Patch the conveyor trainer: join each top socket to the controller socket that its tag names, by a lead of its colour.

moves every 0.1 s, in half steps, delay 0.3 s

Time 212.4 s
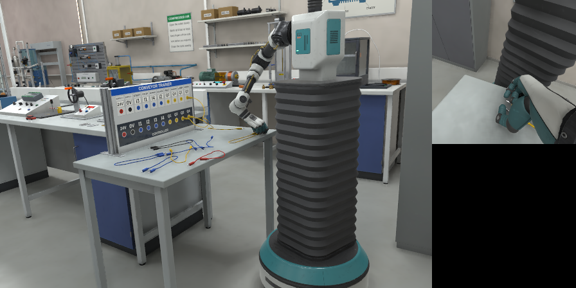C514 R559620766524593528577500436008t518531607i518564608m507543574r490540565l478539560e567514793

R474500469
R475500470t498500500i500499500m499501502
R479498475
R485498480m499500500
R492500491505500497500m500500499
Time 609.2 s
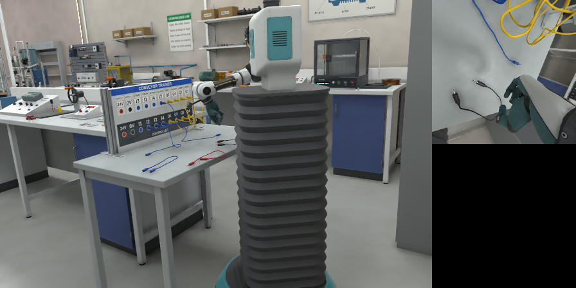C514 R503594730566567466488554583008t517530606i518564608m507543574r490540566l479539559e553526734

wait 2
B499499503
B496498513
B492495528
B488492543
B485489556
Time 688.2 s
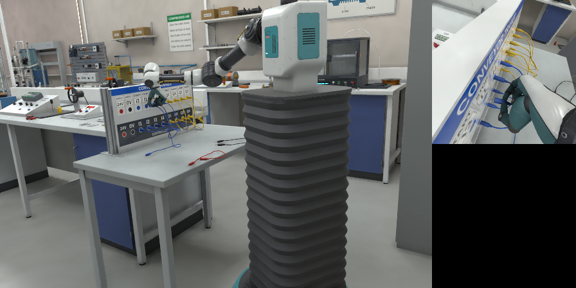C514 R411567731456590508560523577001t515535606i518556608m507545563r490543556l478542551e495524684

R495496503
hold
hold
hold
hold
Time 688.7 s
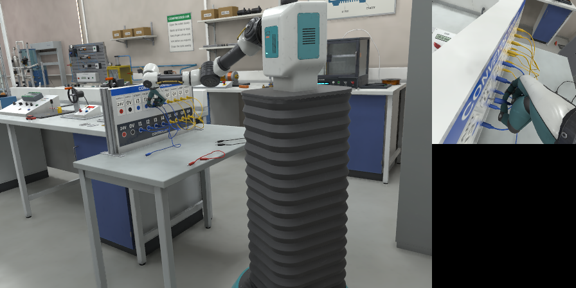C514 R410568733456590507560523577001t515535606i518556608m507545563r490543556l478542551e493524681

R501496498
R500494497
R497494497
R497494497
R494496501
R493498502t502507497i502492495
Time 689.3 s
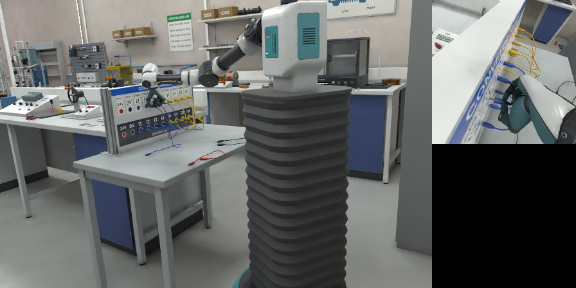C514 R409568733456590507560523577001t515535606i518556608m507545563r490543556l478542551e492524680

R495496503t502508496i502491494
R495496503t502509496i502490493
Rt503510496i502489493
Rt503511495i503487492
Ri503487491
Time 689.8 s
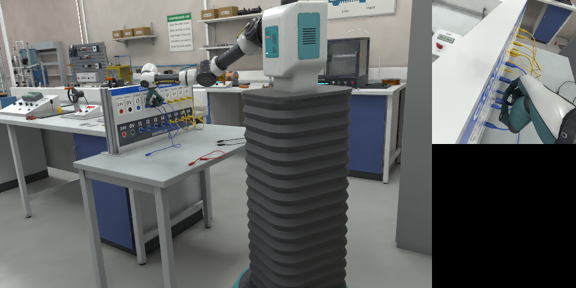C514 R408568733456590507560523577000t514535606i519556608m507545563r490543556l478542551e489523678

Rt503512494
Rt503512495
hold
Rt502506498i502493496
R501496498t500499500i500499500
R503496497t500498500i500502500
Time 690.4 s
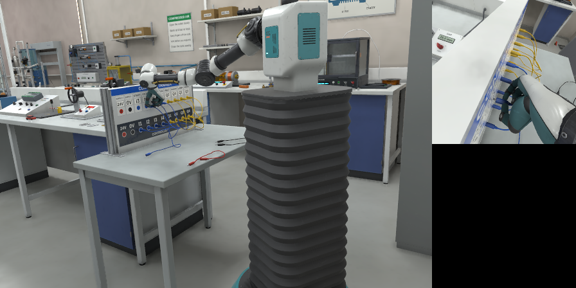C514 R407568733456590508560523577000t514535606i518556608m507545563r490543556l478542551e488522677

Rt500495501i499504500
R508496493500498500500t500497500
R514496488500496500500t500498500
R520498485502496501500t502501500i500503500m500499504r500498504l500498503
R522498482502494501500t503501500i500502499m500498507r500499504l500499503
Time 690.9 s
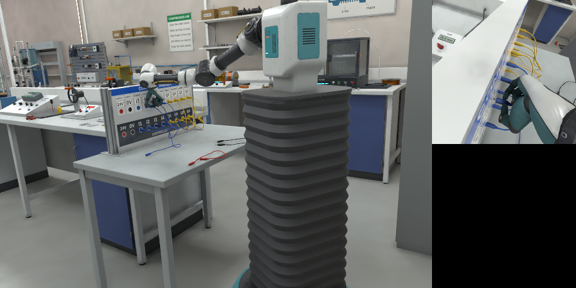C514 R407568733456590507560523577005t514532606i518559608m507545563r490543556l478542551e488522677

R518500484m500499508r500498507l501498506
Rt502500500m500500507l501499504
Rr500500504l500500503
R503496497m500500503r500500502l500500502
Rr500500502
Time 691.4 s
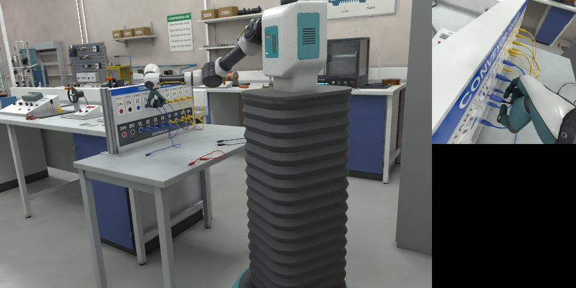C514 R410568731456589507557522579005t516532606i518562608m507544570r490541561l478540555e496525683

hold
Rt500505500i500495500r500499502l501499502
hold
R501498498i500495500r500500501
Ri501495500
Ri501495500
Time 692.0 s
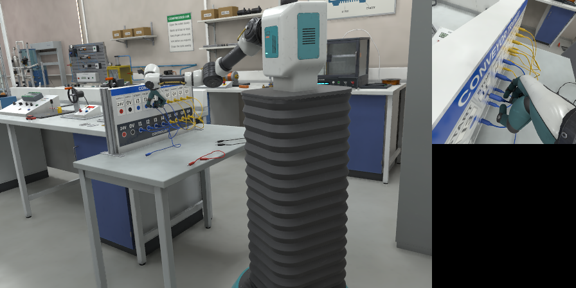C514 R410568730456589507557522579005t517533606i518561608m507544574r490540565l478539559e496525684

Rt501501500i500499500
R501496498t501501499i500496498r500500499l500500499
R500494500t502509495i502490494m500500498r500500497l500500498
R497494500t502515491i503485490m500500497l501500497
R493492502t502516491i503484490m500500497r500500497
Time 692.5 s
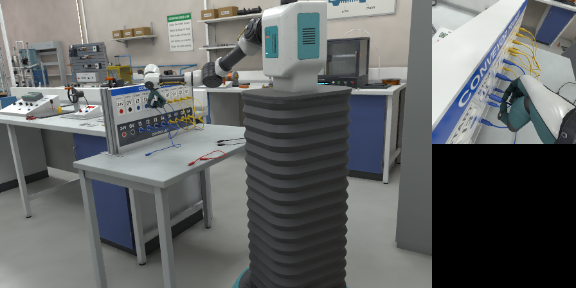C514 R410568730456589507557522579000t517536606i519555608m507544574r490540566l479539560e496525683

R486492504m500500497r500500497l501501497
R484490507m500500497r500500497
R482490509m500500497r500500497l500500498
R481490511t503515491m500500497r500500497l500500498
R482496506
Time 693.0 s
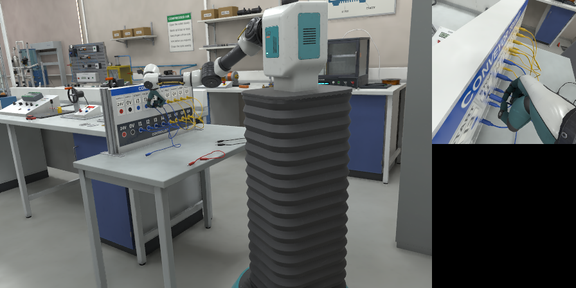C514 R410568731456590506557522579000t517538605i519553607m507544570r490540563l479539556e493525681

Rm500500497r500501497l500501498
hold
Rm500500497l500501498
hold
Rm500501498r500501499l500501499
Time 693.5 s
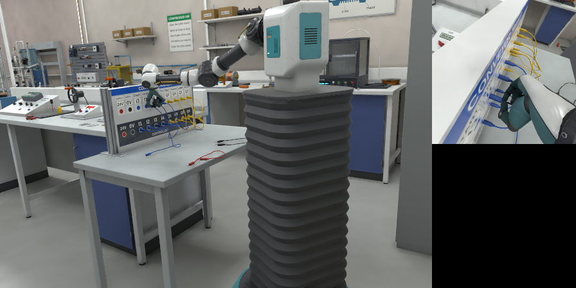C514 R409568731456590506557522579000t517539605i519553607m507544566r490540559l479540553e490524678

hold
hold
R490494502r499501499
R496494499
R503496497
R506498492
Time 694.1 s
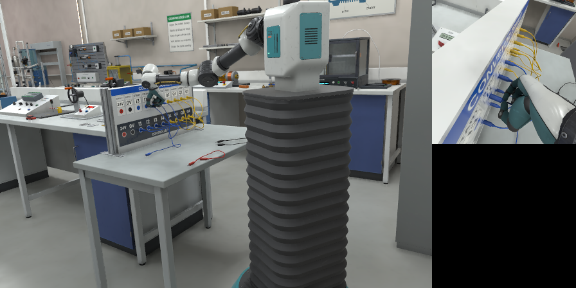C514 R409568731456590507558522579000t517539605i519553607m507545563r490542556l478541551e490524678

R508498491
hold
hold
hold
Rt502513492i503487491m500500501r500500501
